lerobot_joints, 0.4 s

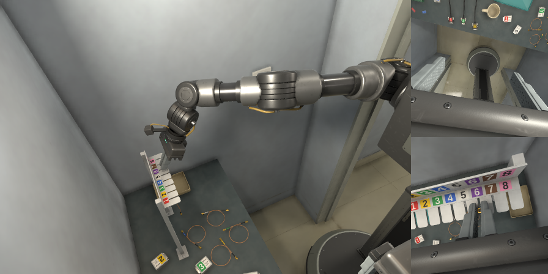R joints 105 2 121 49 57 7 -147, 773 -439 400, 50 -1 -87, -2 -100 0, 7. L joints 145 1 -143 64 -84 69 128, 557 192 671, 0 0 -100, 0 -100 0, 110. Torso joints 887. Base. Camera 784 184 1145, -18 -66 -73, -92 38 -12
{"right_j1.pos": 105.2, "right_j2.pos": 2.1, "right_j3.pos": 120.6, "right_j4.pos": 49.2, "right_j5.pos": 57.2, "right_j6.pos": 7.3, "right_j7.pos": -146.8, "right_grip.pos": 6, "left_j1.pos": 144.8, "left_j2.pos": 1.2, "left_j3.pos": -143.1, "left_j4.pos": 63.6, "left_j5.pos": -83.8, "left_j6.pos": 68.8, "left_j7.pos": 127.8, "left_grip.pos": 100, "t1.pos": 886.8, "forward.pos": 0.0, "left.pos": 0.0, "turn_left.pos": 0.0}

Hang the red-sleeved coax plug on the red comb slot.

{"right_j1.pos": 106.9, "right_j2.pos": -3.8, "right_j3.pos": 117.6, "right_j4.pos": 61.5, "right_j5.pos": 58.5, "right_j6.pos": 1.7, "right_j7.pos": -150.5, "right_grip.pos": 4, "left_j1.pos": 144.8, "left_j2.pos": 1.2, "left_j3.pos": -143.2, "left_j4.pos": 63.5, "left_j5.pos": -83.7, "left_j6.pos": 68.8, "left_j7.pos": 127.7, "left_grip.pos": 100, "t1.pos": 886.8, "forward.pos": -0.1, "left.pos": 0.0, "turn_left.pos": 0.0}
